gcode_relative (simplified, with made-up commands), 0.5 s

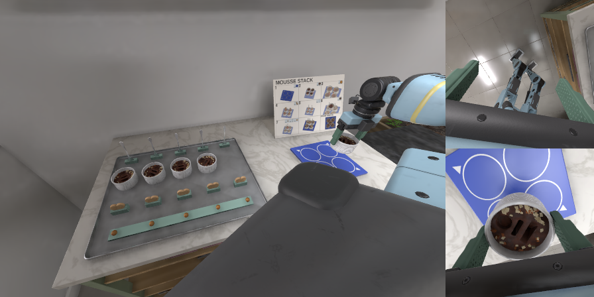R 215 -738 141, 0 -1 -100, -57 -82 1, 83. L 303 332 335, -1 0 -100, 49 -87 -1, 110. Base. Head -39 42. Camera 149 -53 537, 57 -47 -67, -64 -77 0

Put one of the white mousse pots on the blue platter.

T1 G91 G1 X-40.7 Y-31.1 Z-32.7 A0.0 B0.1 C5.3 S74.1
